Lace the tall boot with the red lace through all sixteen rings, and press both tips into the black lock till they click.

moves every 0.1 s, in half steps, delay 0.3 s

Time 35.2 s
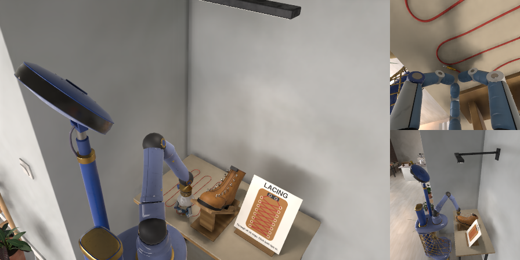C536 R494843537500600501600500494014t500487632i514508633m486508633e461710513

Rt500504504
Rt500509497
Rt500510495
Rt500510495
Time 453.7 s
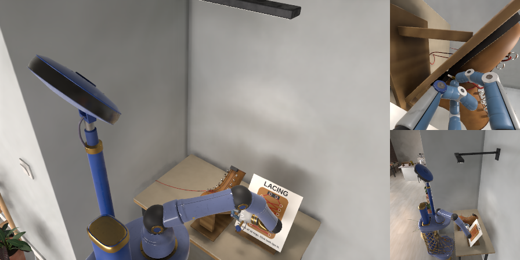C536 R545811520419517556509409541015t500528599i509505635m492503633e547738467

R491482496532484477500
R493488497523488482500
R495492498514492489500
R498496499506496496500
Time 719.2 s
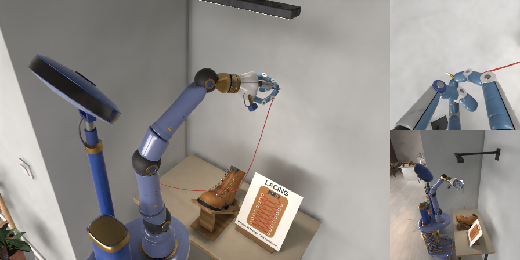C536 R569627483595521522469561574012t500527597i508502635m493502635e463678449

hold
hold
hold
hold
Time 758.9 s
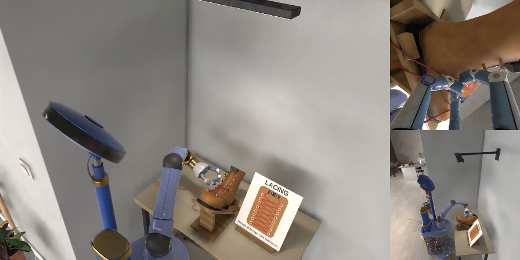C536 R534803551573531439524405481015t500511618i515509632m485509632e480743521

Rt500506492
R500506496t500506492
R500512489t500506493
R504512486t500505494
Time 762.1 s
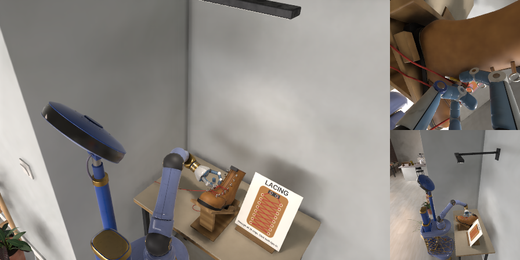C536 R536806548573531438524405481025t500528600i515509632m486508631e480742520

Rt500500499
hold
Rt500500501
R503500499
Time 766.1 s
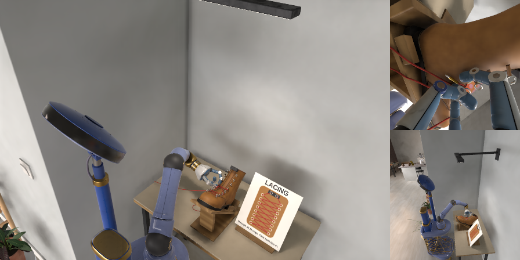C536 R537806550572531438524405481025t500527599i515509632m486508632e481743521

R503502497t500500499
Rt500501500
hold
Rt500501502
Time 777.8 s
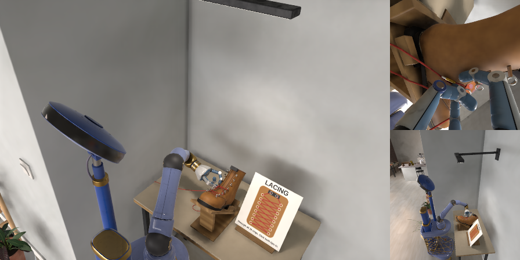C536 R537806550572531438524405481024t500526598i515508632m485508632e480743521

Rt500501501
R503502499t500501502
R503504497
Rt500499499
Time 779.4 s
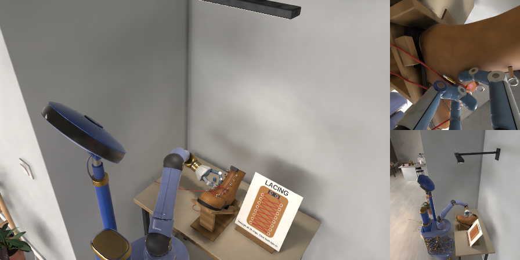C536 R537806550572531438524405481025t500527600i515508632m485509631e481744521

R499500502
hold
R500502500
R501502498t500501501
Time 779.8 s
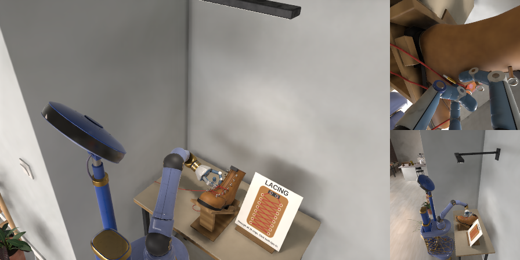C536 R537806550572531438524405481024t500526597i515508632m485509632e480744521

R503502497
Rt500501502
R506502496
Rt500499499
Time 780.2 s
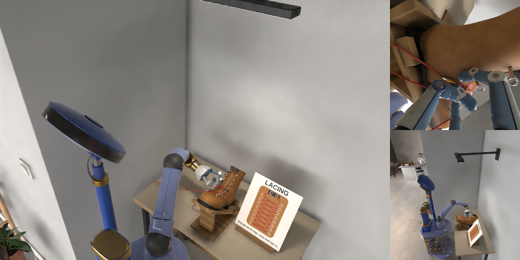C536 R537807550572531438524405481025t500527599i515508632m485510632e480744521

Rt500499499
hold
Rt500500499
hold
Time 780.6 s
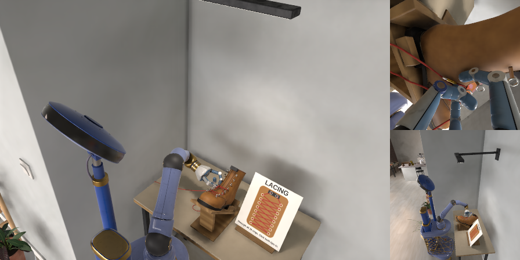C536 R537807550572531438524405481025t500527598i515508632m485510631e480744521

Rt500501500
Ri496498501m503497501
Rt500500502
Rt500500502
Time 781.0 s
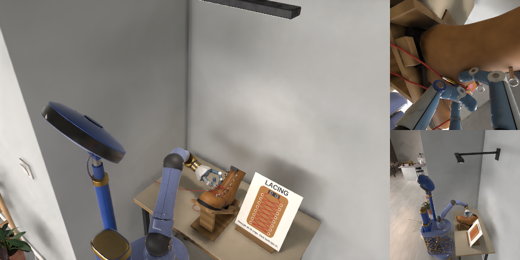C536 R537807550572531438524405481025t500527597i515508632m485510631e480744521

Ri496498501m503497501
Rt500500498i496498501m503497501
Rt500499499m503497501
Rt500499499i495498499m503497501
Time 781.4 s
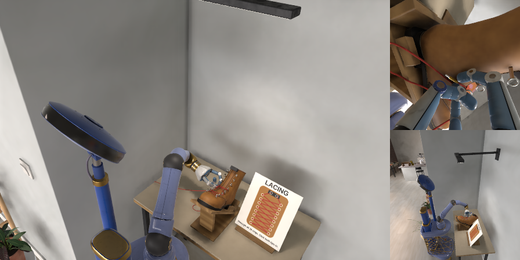C536 R537807550572531438524405481020t500527600i511506633m489508631e480744521

Rt500500499m503497501
Rm503496501
hold
Rt500500501m502495501
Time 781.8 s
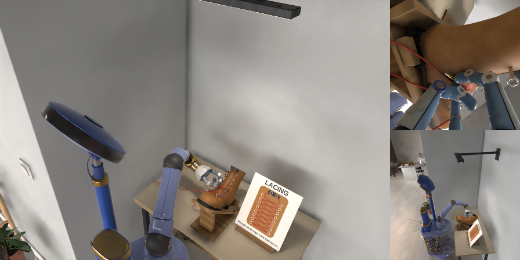C536 R537807550572531438524405481015t500527598i508504634m491506632e480744521

Rt500500502m502495500
Rt500501502
Rm502496500
Rt500500498
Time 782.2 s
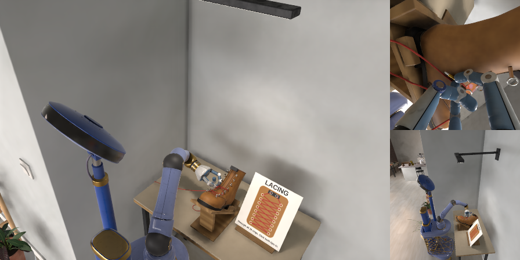C536 R537806550572531438524405481013t500527598i507503634m492504633e480744521

R503500499t500499499
R500498500
R499496502t500499499i498499499m502497500
R496494505t500500499i497498499
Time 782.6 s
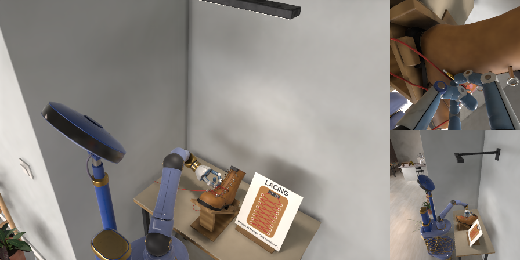C536 R537806550572531438524405481012t500527598i507503634m493502633e480744521

R493492506t500501500
R493492506
Rt500500502i497499499m502498499
Rt500500502m502497499
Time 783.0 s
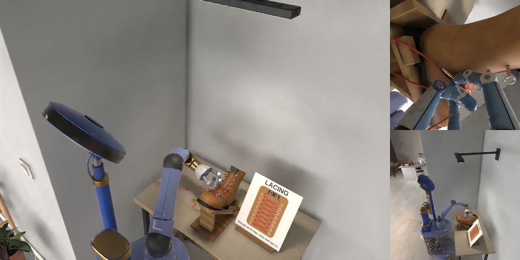C536 R536805551572531438525405481011t500527598i506502634m493500634e480744521

Ri496499499
Rt500500498m502497499
Rt500499499m502497499
Rt500499499m503497499
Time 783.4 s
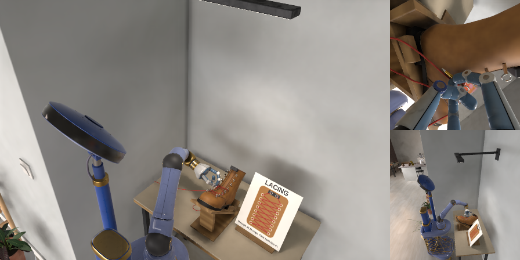C536 R535805551572531438525405481011t500527600i505501634m493498634e480744521

Rt500500499m503497499
Rt500500499i498500499
hold
Rt500500501
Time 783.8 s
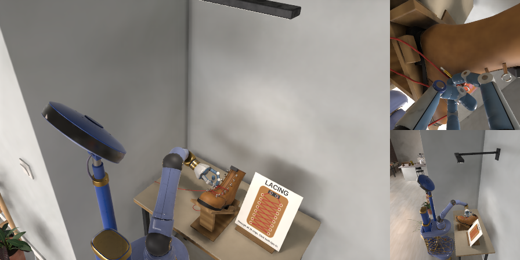C536 R535805551572531438525405481010t500527598i504501634m493496634e480744521

Rt500501502
Rt500501502
hold
Rt500499499
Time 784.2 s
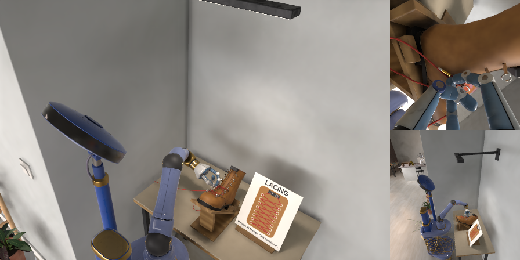C536 R535805551572531438525405481011t500527599i504501634m493495634e480744521

hold
hold
Rt500500499
hold
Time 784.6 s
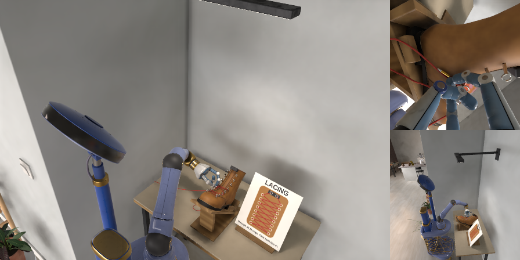C536 R535805551572531438525405481011t500527599i504501634m493495634e480744521

hold
Rt500500501
hold
Rt500501502
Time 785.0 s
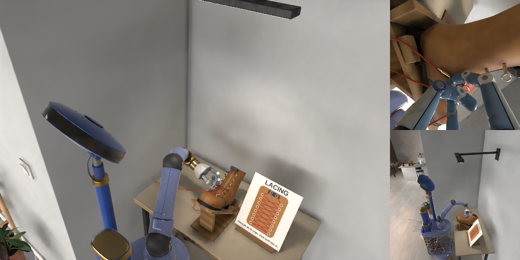C536 R535805551572531438525405481011t500527598i504501634m493495634e480744521

hold
Rt500500499
Rt500499499
hold
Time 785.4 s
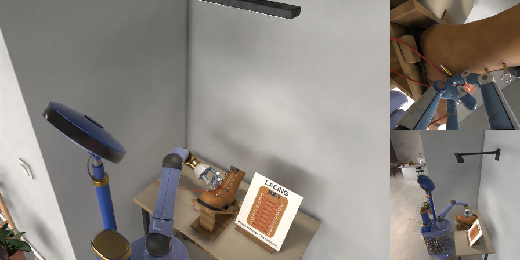C536 R535805551572531438525405481011t500528600i504501634m493495634e480744521

Rt500499499
Rt500500499
hold
Rt500501501
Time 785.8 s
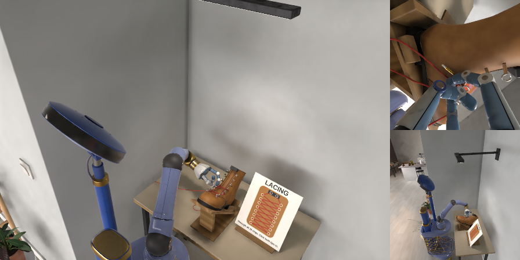C536 R535805551572531438525405481010t500527598i504501634m493495634e480744521

hold
Rt500501502
hold
Rt500499499
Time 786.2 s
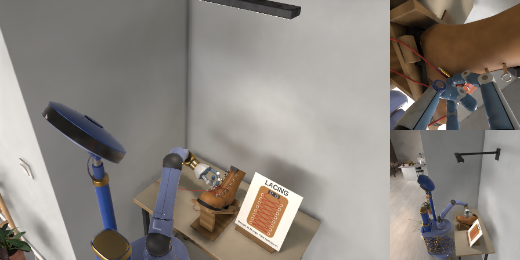C536 R535805551572531438525405481011t500527598i504501634m493495634e480744521

Rt500499499
hold
Rt500500499
Ri496499500m507503500
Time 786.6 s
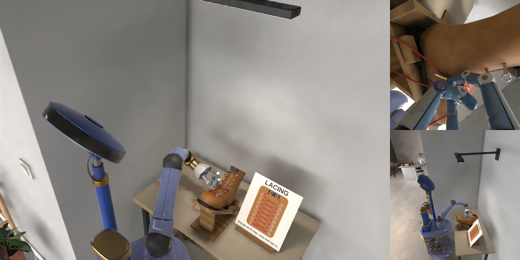C536 R535805551572531438525405481011t500527598i504501634m493495634e480744521

Rt500501500i493497495m509502495
Rt500500501m509502495
Rt500500502i493497495m509501495
Rt500500502i493497495m509501495
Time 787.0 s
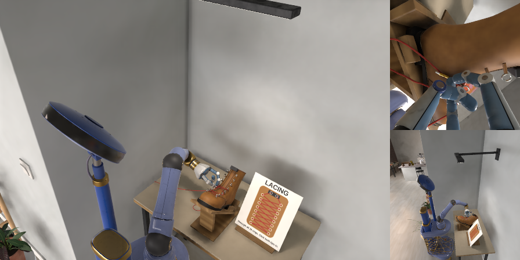C536 R535805551572531438525405481010t500527598i504501635m494495635e480744521

hold
Rt500500498
Rt500499499
Rt500499499
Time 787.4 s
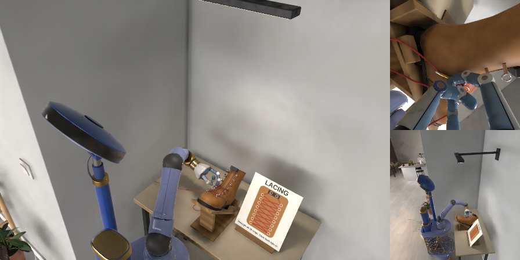C536 R535805551572531438525405481010t500527600i504501634m495495634e480744521

Rt500499499
Rt500500499
hold
Rt500501501
Rt500495512i498500498m503503498
Rt500468533i503503498m497506498
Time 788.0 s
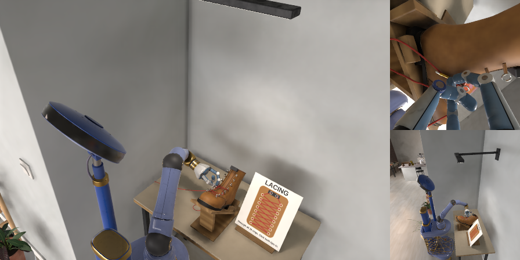C536 R535805551572531438525405481010t500527598i504501634m495495634e480744521

Rt500462530i508506498m492509498
Rt500467520i511507498m489510499
hold
R497498501t500487505m497506499
R497498503i502501500m499504500
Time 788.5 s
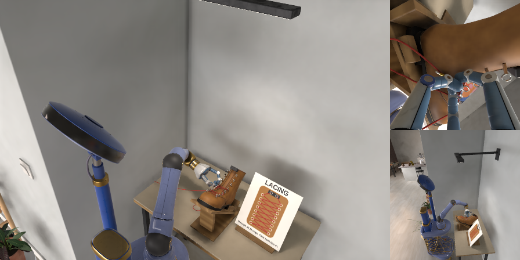C536 R535805551572531438525405481005t500495627i512506633m487502633e480744521

R494498504m501503500
R493498501
R494498499
R498498499
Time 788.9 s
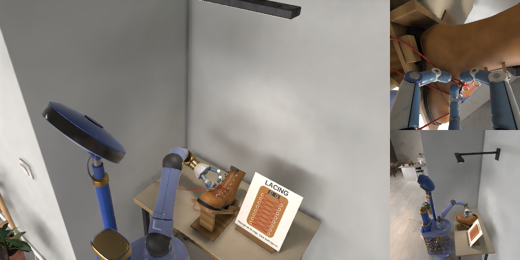C536 R534804552572531438525405481020t500482632i516509632m484509632e479744522

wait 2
Rt500504502
Rt500504503
Rt500506500
Rt500510495
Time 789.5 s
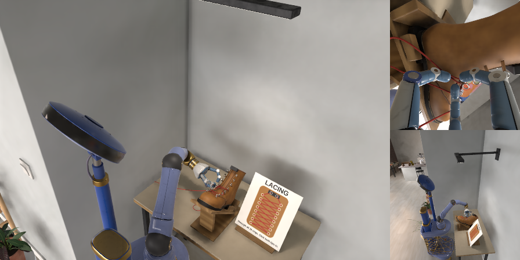C536 R534804552572531438525405481020t500482632i516509632m485509632e479744521

Rt500510495
Rt500510494
Rt500509494
Rt500509494
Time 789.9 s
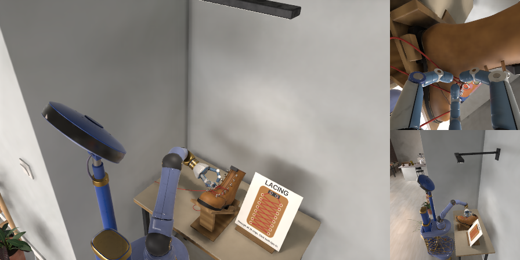C536 R534804552572531438525405481012t500493630i516509632m485509632e479744522

Rt500509493
Rt500509493
Rt500508493
Rt500508492
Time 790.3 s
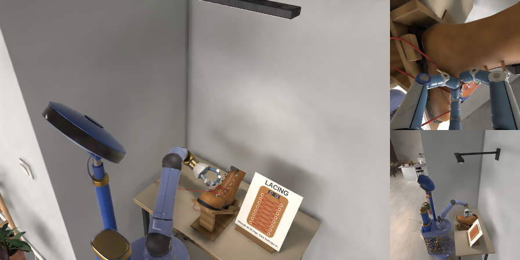C536 R534804552572531438525405481010t500503624i516509632m485509632e479744522

R500500500t500507492
R498508499495502496500t500507492
R496516498492504490500t500507492
R496524500487504485500t500506493e481538533
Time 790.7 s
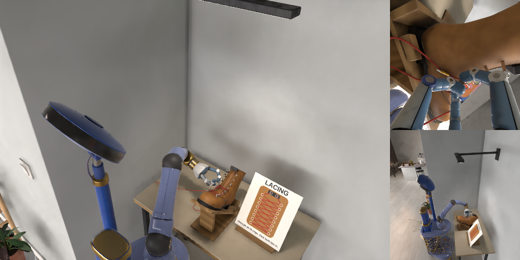C536 R534804552572531438525405481016t500513615i516509632m485509632e479744522

R498526499485506485500t500506493e473544536
R502520495490504489500t500506493e480530526
R509510489t500505493e490510508
R509502491e496500500
